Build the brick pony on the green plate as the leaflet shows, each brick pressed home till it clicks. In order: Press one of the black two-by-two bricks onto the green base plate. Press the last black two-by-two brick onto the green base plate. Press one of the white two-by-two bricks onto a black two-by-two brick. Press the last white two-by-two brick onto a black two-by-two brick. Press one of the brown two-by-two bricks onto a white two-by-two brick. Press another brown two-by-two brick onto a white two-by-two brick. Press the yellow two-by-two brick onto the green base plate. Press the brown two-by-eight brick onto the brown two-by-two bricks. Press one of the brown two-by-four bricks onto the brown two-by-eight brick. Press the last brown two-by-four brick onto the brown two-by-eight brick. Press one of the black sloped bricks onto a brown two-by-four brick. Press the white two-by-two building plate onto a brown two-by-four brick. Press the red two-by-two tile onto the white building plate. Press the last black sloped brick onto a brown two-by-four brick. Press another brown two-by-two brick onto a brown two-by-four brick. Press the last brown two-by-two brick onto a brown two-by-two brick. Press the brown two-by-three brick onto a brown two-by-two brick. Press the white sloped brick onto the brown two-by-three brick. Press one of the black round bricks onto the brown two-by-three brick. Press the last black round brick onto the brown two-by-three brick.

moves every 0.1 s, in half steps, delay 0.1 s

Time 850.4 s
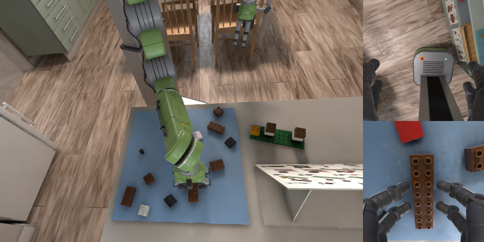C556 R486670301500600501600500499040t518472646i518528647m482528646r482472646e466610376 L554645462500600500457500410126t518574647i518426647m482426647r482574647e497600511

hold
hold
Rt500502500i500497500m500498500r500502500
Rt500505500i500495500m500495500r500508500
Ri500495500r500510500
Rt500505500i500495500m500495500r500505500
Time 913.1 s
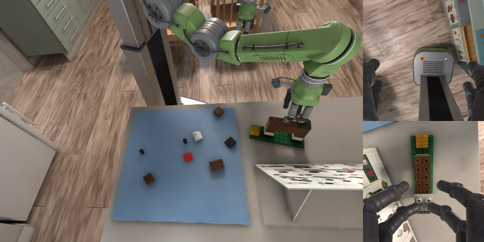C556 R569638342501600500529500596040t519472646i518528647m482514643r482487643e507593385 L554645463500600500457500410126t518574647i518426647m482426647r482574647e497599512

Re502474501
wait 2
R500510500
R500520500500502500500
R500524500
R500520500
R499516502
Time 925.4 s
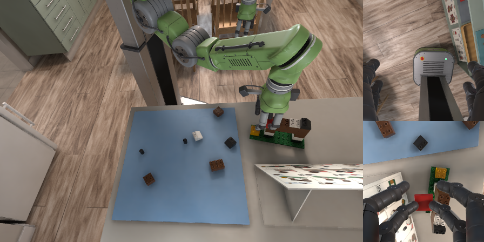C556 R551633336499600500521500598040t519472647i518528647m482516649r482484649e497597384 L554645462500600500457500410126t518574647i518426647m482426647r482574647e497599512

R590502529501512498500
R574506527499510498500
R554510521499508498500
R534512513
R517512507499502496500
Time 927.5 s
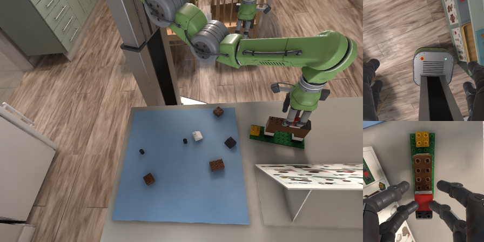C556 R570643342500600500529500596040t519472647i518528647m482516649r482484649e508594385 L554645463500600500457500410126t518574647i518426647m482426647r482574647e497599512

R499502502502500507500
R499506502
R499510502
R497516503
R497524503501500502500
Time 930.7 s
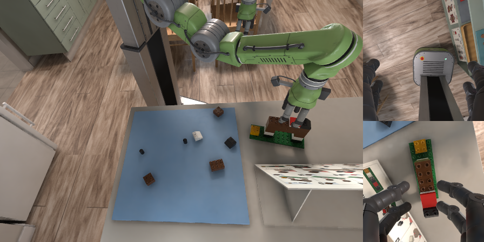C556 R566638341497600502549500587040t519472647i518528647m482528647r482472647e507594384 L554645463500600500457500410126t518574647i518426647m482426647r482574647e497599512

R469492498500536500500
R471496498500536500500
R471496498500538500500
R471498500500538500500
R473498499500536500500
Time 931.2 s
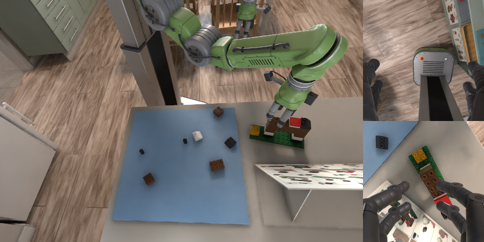C556 R558637340499600502576499565040t519472647i518528647m482528647r482472647e502598385 L554645462500600500457500410126t518574647i518426647m482426647r482574647e497599512

R471500498500536500500
R471500500500536500500
R473502501500536500500
R473502501499538502500
R473502501499538502500
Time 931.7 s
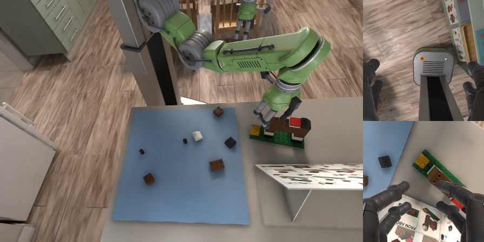C556 R551638339500600502593500536040t519472647i518528647m482528647r482472647e497602386 L554645462500600500457500410126t518574647i518426647m482426647r482574647e497599512

R473502501500536500500
R473504501500536500500
R473504501500536500500
R473506501500538500500
R473506501498538499500
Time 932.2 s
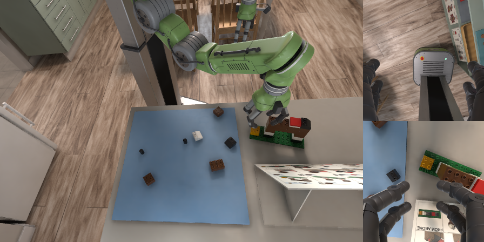C556 R544639339500600502600500501040t519472647i518528647m482528647r482472647e491604387 L554645463500600500457500410126t518574647i518426647m482426647r482574647e497599512

R475508501498536501500
R474508503499536502500
R474510503500538500500
R475510501500538500500
R475514501500536500500
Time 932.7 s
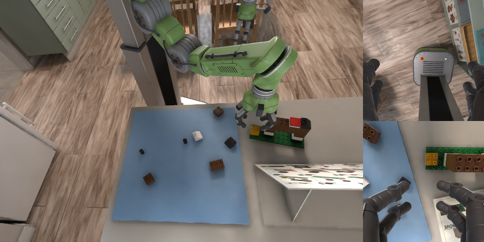C556 R538642339501600501594500467040t519472647i518528647m482528647r482472647e487607390 L554645463500600500457500410126t518574647i518426647m482426647r482574647e497599512

R475514501500536500500
R474516503500538500500
R476518504499536502500
R476522504499536502500
R476526504500536500500
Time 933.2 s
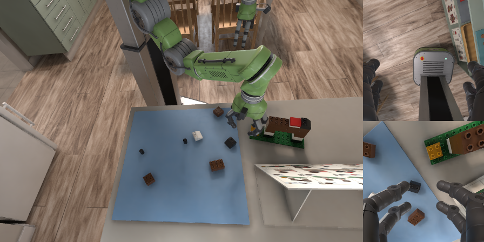C556 R531647339500600501578500437040t519472647i518528647m482528647r482472647e483612392 L554645462500600500457500410126t518574647i518426647m482426647r482574647e497599512

R476534504498536499500
R479538502498534501500
R483542502500526500500
R487544503500518500500
R493536502500510500500
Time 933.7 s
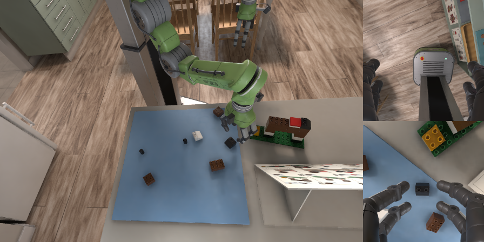C556 R527658339500600500558500419040t519472647i518528647m482528647r482472647e478617395 L554645462500600500457500410126t518574647i518426647m482426647r482574647e497599512

R497524503
R498510501498502499500
Re499484504
R499498504
hold
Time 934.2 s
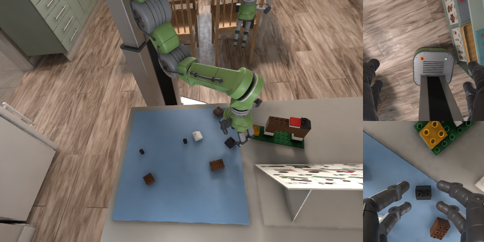C556 R526661340500600500556500417040t519472647i518528647m482528647r482472647e477618396 L554645462500600500457500410126t518574647i518426647m482426647r482574647e497599512

Re500482500
hold
R499504502
R499516502502500501500
R499526502
R500530500
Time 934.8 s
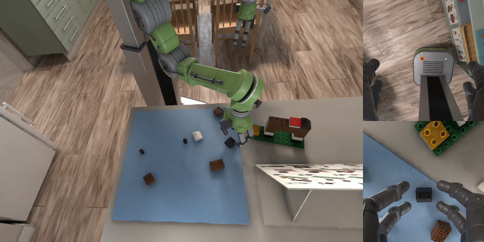C556 R527665340500600501556501417040t519472647i518528647m482528647r482472647e477618396 L554645463500600500457500410126t518574647i518426647m482426647r482574647e497599512

R499528502
R499522504
R499512502
R498504501
hold
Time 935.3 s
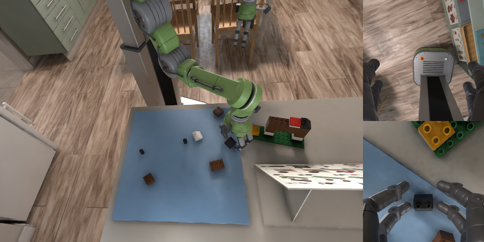C556 R527670340500600501556501417040t519472647i518528647m482528647r482472647e477619397 L554645462500600500457500410126t518574647i518426647m482426647r482574647e497599512

hold
hold
Rm500491502r500508502
Rm500483495r500517495
Rm500483495r500517495
Rm500483494r500517494
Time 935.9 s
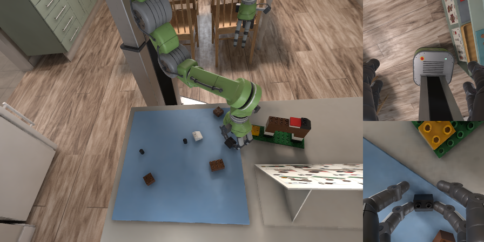C556 R527670340500600501556501417040t519472647i518528647m482521646r482479646e477619397 L554645462500600500457500410126t518574647i518426647m482426647r482574647e497599512

Rm500483494r500517494
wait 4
R499488502
R499476502
R503456503500494500500
R506438502500486500500
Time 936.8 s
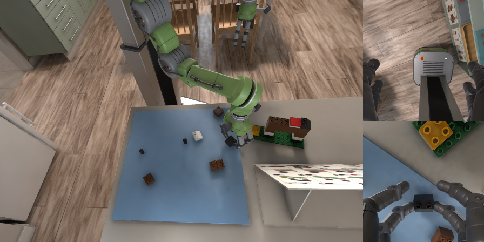C556 R527665340500600500558500418040t519472647i518528647m482521646r482479646e477618396 L554645462500600500457500410126t518574647i518426647m482426647r482574647e497599512

R512428501500476500500
R516430502500468500500
R518440503500464500500
R518454503500462500500
R518462503499462502500
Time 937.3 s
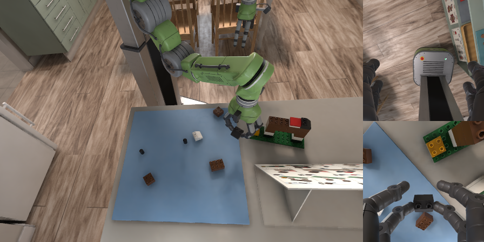C556 R531649340500600500579500438040t519472647i518528647m482521646r482479646e482614393 L554645462500600500457500410126t518574647i518426647m482426647r482574647e497599512

R518468503501462502500
R518470503502462501500
R518474503500462500500
R518478503500464500500
R519480505500464500500
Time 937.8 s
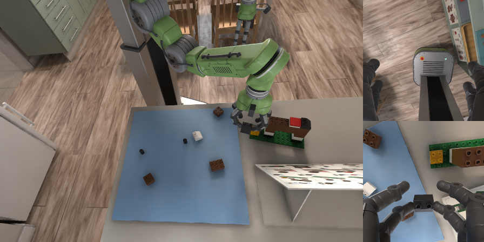C556 R536642340499600500595501469040t519472647i518528647m482521646r482479646e486607391 L554645463500600500457500410126t518574647i518426647m482426647r482574647e497599512

R519480505501462498500
R518482503501462498500
R518484503500462500500
R519486505500462500500
R519488505500464500500
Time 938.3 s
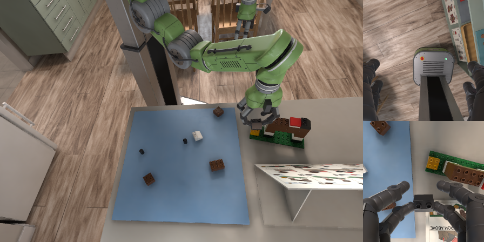C556 R542638341499600501600501504040t519472647i518528647m482521646r482479646e489602390 L554645462500600500457500410126t518574647i518426647m482426647r482574647e497599512

R519488505499464498500
R518490503499464498500
R518490503500462500500
R519492505500462500500
R519494505500462500500
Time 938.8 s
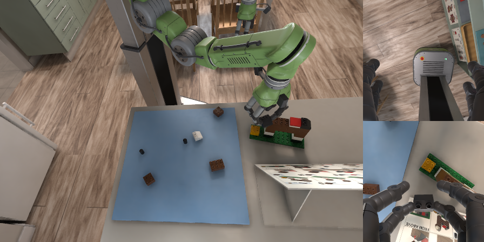C556 R547636341500600500593500538040t519472647i518528647m482521646r482479646e493599389 L554645462500600500457500410126t518574647i518426647m482426647r482574647e497599512

R519494505500462500500
R519494505500464500500
R519496507501464498500
R521496506499462498500
R521498506498462499500
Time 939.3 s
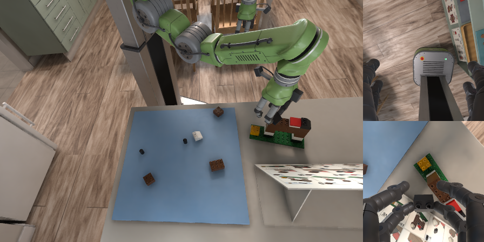C556 R553635342500600500574500567040t519472647i518528647m482521646r482479646e496596389 L554645462500600500457500410126t518574647i518426647m482426647r482574647e497599512

R519498505500464500500
R519498507500464500500
R519502507500462500500
R519502505499464498500
R517504507501468498500
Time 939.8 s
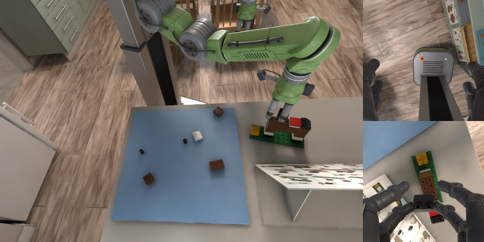C556 R559636344500600500547500588040t519472647i518528647m482521646r482479646e500594388 L554645463500600500457500410126t518574647i518426647m482426647r482574647e497599512

R515506506500472500500
R511508505498478499500
R507510504500486500500
R503510503500492500500
hold
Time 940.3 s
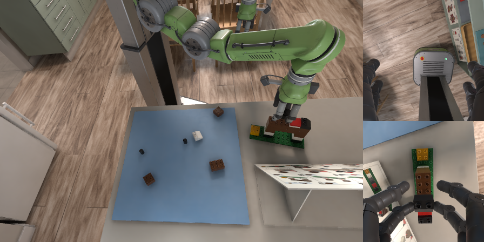C556 R562638344499600500530500595040t519472647i518528647m482521646r482479646e502594388 L554645463500600500457500410126t518574647i518426647m482426647r482574647e497599512

hold
R498498501
hold
R498500501
R498508501500498500500
R498518501
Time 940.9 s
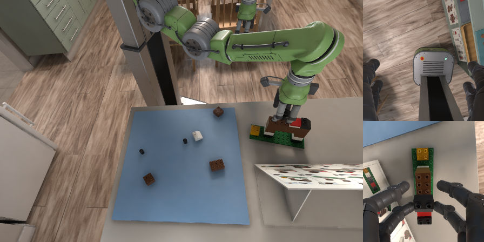C556 R562640344499600500529500596040t519472647i518528647m482521646r482479646e501594388 L554645463500600500457500410126t518574647i518426647m482426647r482574647e497599512

R498522501
R499522502
R499516502
R499508502
R498502501
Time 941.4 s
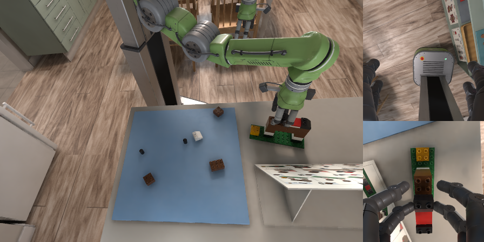C556 R562645344499600500529500596040t519472647i518528647m482521646r482479646e501596389 L554645462500600500457500410126t518574647i518426647m482426647r482574647e497599512

R498500501
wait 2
R499500502
R499502502
R499504502
R498506501
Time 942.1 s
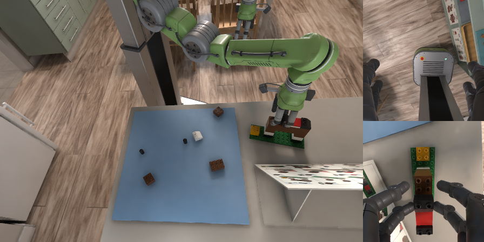C556 R562645344499600500529500596040t519472647i518528647m482521646r482479646e501597389 L554645463500600500457500410126t518574647i518426647m482426647r482574647e497599512

R498510501
R498514501
R498520501501498502500
R498528501503498505500
R498526501
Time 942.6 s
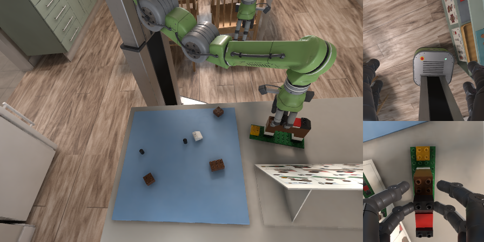C556 R562647344499600500528500596040t519472647i518528647m482521646r482479645e502597388 L554645463500600500457500410126t518574647i518426647m482426647r482574647e497599512

hold
R497504503500500500500
R495500503499500498500
hold
hold
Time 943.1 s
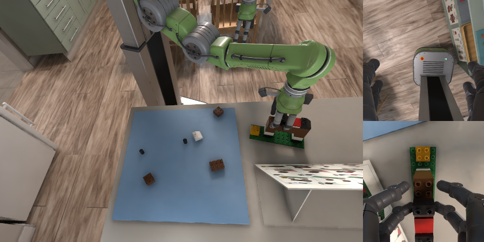C556 R562649344500600500528500596040t519472647i518528647m482521646r482479646e501598389 L554645463500600500457500410126t518574647i518426647m482426647r482574647e497599512

Rm500505500r500495500
Rm500511500r500489500
R498500501m500510499r500490499
Rm500510500r500490500
Rm500502501r500498501
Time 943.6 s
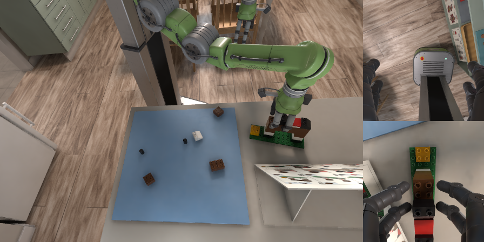C556 R562650344499600501528500596040t519472647i518528647m482530645r482470645e501598389 L554645462500600500457500410126t518574647i518426647m482426647r482574647e497599512

Rm500499501r500501501
Rm500497501r500503501
hold
Rr500502500
Rm500499500r500501500
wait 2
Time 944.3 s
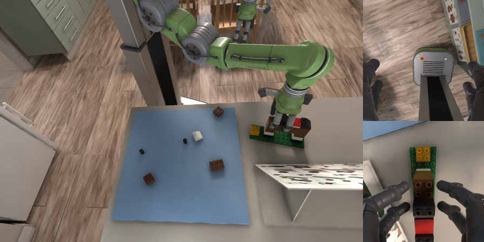C556 R562649344499600501528500596040t519472647i518528647m482530647r482470646e501598389 L554645463500600500457500410126t518574647i518426647m482426647r482574647e497599512

R499484502
R499472502
R497466503
R497468503
R498474501
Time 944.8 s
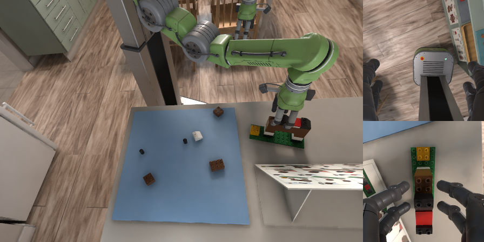C556 R562643344500600500528500596040t519472647i518528647m482530647r482470646e501596389 L554645463500600500457500410126t518574647i518426647m482426647r482574647e497599512

R499482502
hold
R498496501
R498498501
hold
Rt500504500i500497500m500497500r500503500
R495498503t500506500i500495500m500495500r500505500
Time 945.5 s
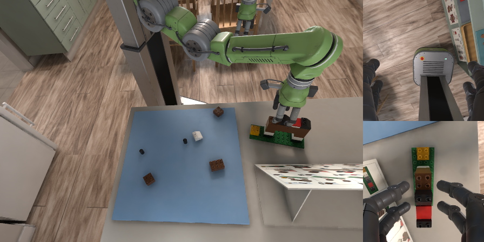C556 R562641344499600501528500596039t519472647i518528647m482530647r482470646e502595388 L554645463500600500457500410126t518574647i518426647m482426647r482574647e497599512

R495498503498500499500t500506500i500495500m500495500
Rt500506500i500495500m500495500r500505500
R498500501t500506500i500495500m500495500r500505500
R498500501t500506500i500495500m500495500r500505500
R498500501t500506500i500495500m500495500r500505500
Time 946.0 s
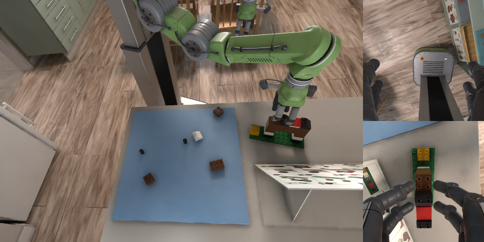C556 R562641344500600500528500596022t519482647i518520647m482522647r482478646e501595389 L554645463500600500457500410126t518574647i518426647m482426647r482574647e497599512

Rt500506500i500495500m500495500r500505500
R498500501t500505500i500495500m500495500r500505500
Ri500495500m500495500r500505500
R499500502i500495500m500495500r500505500
R499500502m500495500r500505500
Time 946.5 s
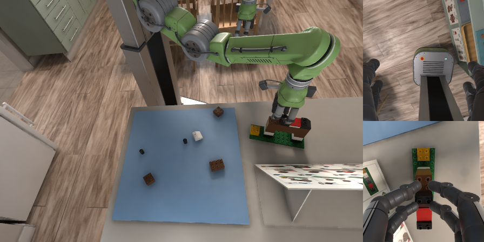C556 R562642344500600500528500596007t519490647i518513647m482515647r482485646e501596389 L554645463500600500457500410126t518574647i518426647m482426647r482574647e497599512

R498502501t500502499i500498499m500498499r500501499
R498506501t500500499i500499500m500496500r500504500
R498510501t500499500m500495499r500505500
R498514501501500502500m500494499r500506499
R498520501r500507499
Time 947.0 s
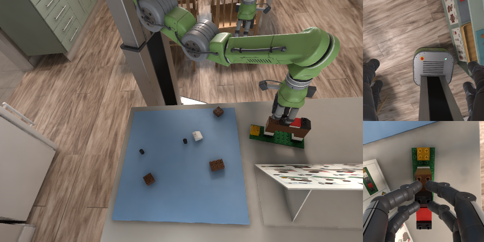C556 R562642344500600499528501596004t519490646i518510647m482514647r482486648e501596389 L554645463500600500457500410126t518574647i518426647m482426647r482574647e497599512

R498522501m500493499
R497524503501500504500m500492498r500508498
R495524503m500491498r500508498
R495522503r500509498
R495510503504500501500m500490498
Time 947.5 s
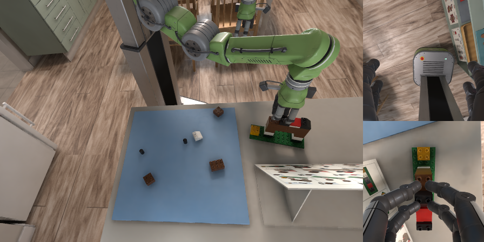C556 R562643344500600499528501596004t519490647i518510647m482514647r482487648e502596388 L554645463500600500457500410126t518574647i518426647m482426647r482574647e497599511

R495498503502500501500r500510497
R495490503500500500500m500489497r500511497
R495482503m500489496r500511496
Rm500500499r500500499
Rm500503500r500497500
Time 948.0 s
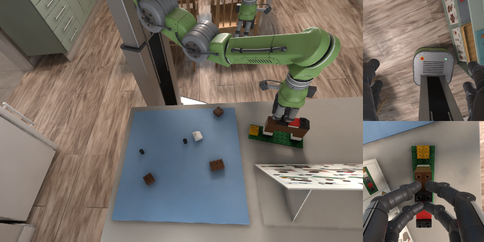C556 R562641344500600499528501596004t519490647i518510647m482506646r482493646e501595389 L554645462500600500457500410126t518574647i518426647m482426647r482574647e497599512

R497498503
Rr500498501
hold
Rm500501500
hold
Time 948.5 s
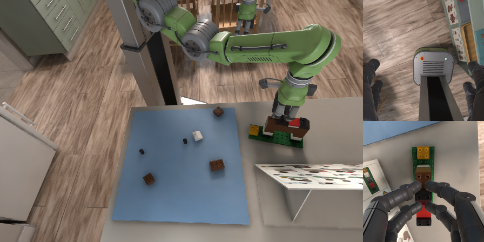C556 R562641344500600500528500596004t519490647i518510647m482509646r482490647e501595389 L554645462500600500457500410126t518574647i518426647m482426647r482574647e497599512

R499498502
hold
hold
hold
R498490501t500495500i500505500m500506500r500494500
R494480500t500489500i500511500m500511500r500489500
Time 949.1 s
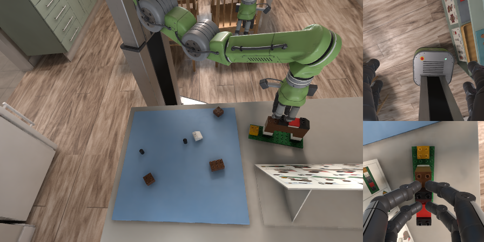C556 R562640344500600500528500596005t519490647i518510647m482510646r482490647e501595389 L554645463500600500457500410126t518574647i518426647m482426647r482574647e497599512

R477480494500504500500t500485500i500516500m500516500r500484500
R456486486500508500500t500488500i500513500m500513500r500487500
R432492477500510500500t500493500
R413494470500512500500
R401498469500514500500
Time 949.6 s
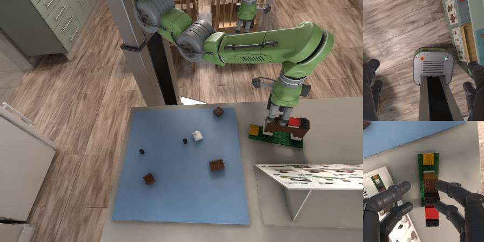C556 R551637340500600499534501594038t519473647i518527647m482527646r482473647e493597389 L554645463500600500457500410126t518574647i518426647m482426647r482574647e497599512

R397500467502516501500i500501500
R394502469501516502500
R394502471499516502500
R391502472499518502500
R393504475501518502500
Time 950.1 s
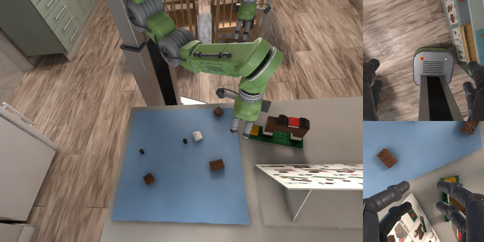C556 R524637332501600499547500588040t519472647i518528647m482528646r482472647e478600390 L554645462500600500457500410126t518574647i518426647m482426647r482574647e497599512

R393506475501518502500
R391508474499520502500
R393510475499520502500
R393512475499520502500
R393512475499520502500
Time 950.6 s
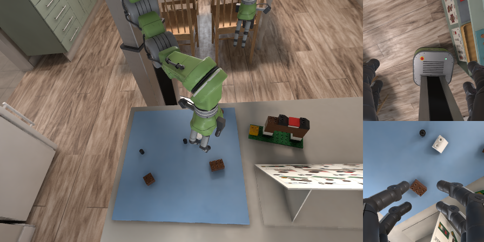C556 R495639324501600500562500578040t519472647i518528647m482528646r482472647e466602392 L554645462500600500457500410126t518574647i518426647m482426647r482574647e497599512

R395516475499520502500
R395518473499520502500
R395520473499520502500
R397526474500520500500
R402530473499520502500
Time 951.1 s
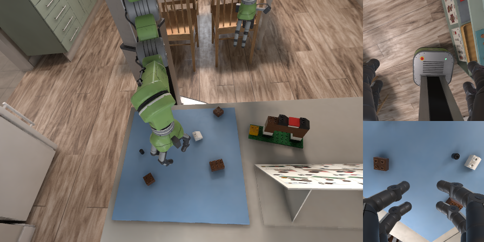C556 R467645316501600500576499565040t519472647i518528647m482528646r482472647e458605389 L554645462500600500457500410126t518574647i518426647m482426647r482574647e497599511

R405534476499518502500
R417538479498516501500
R436542484498512501500
R455542490
R476532497499504502500
